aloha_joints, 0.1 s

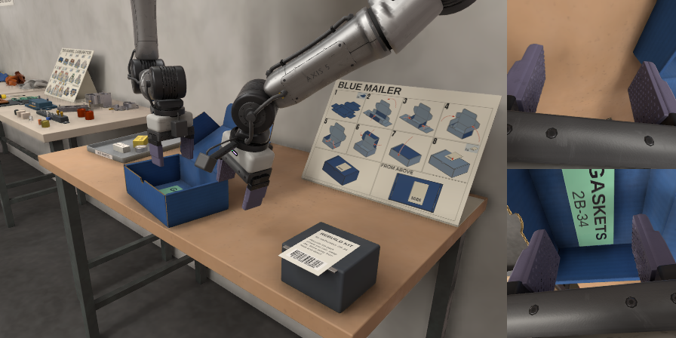R joints -3 9 -67 109 1 -99 -21, 162 36 117, 0 0 -100, -100 4 0, 70. L joints 7 69 -70 120 45 -42 -133, 186 294 120, -4 -32 -95, -12 -94 32, 80. Torso joints 585. Base. Camera 658 810 409, -66 -67 -34, -71 70 0
[0.115, 1.206, -1.226, 2.091, 0.793, -0.734, -2.320, 0.85, -0.050, 0.158, -1.162, 1.897, 0.015, -1.731, -0.360, 0.74, 0.585, 0.000, 0.000, 0.000]

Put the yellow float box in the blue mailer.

[0.115, 1.207, -1.226, 2.092, 0.793, -0.735, -2.319, 0.85, -0.027, 0.264, -1.198, 1.983, 0.069, -1.724, -0.480, 0.71, 0.585, 0.000, 0.000, 0.000]
